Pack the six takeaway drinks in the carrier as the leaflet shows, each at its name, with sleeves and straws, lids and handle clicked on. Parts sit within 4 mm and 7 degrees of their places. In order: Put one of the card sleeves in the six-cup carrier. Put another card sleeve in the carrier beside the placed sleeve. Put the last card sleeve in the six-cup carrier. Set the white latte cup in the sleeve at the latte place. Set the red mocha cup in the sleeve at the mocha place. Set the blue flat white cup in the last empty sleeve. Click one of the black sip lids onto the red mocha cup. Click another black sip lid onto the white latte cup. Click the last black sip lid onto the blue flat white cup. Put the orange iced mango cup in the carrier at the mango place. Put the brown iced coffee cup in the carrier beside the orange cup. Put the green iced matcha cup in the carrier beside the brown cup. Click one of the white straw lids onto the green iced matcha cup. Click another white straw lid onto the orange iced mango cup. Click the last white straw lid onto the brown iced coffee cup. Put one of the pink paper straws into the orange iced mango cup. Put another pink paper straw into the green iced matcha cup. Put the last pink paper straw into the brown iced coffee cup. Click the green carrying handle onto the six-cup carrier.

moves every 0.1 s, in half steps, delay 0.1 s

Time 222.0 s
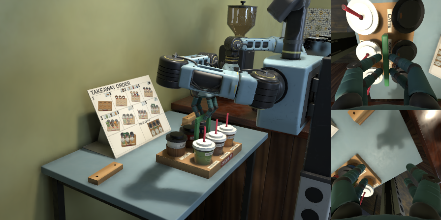C518 R580598647500600500592500539086t518449631i519551631m481551631r481449631e655545664 L544607582501600499419501558015t519514631i519483631m481485631r481516631e509552514

L480458462t500536499i500466500m500466500r500534500
L464466429t500523500i500477500m500475500r500525500
L446474397r500513500
L433480372
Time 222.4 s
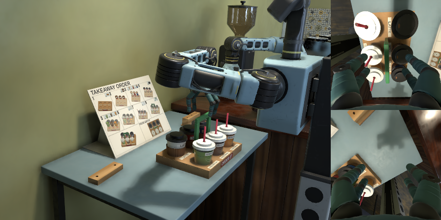C518 R580598647500600500592500539086t518449631i519551631m481551631r481449631e655545664 L541601575501600500419501558083t519550631i519452631m481452631r481548631e508549508

L428486358
L427488354498500501500
L425490352
L428490355
